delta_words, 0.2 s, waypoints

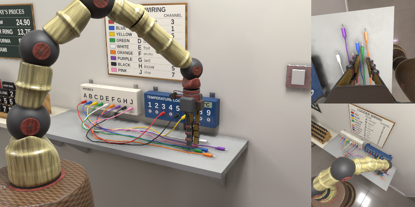R 125 503 1226, 0 100 0, -56 0 -83, 22. Base. Camera 549, -1 28 96, 100 3 0

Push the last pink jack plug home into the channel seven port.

R right 17 down 2 near 2
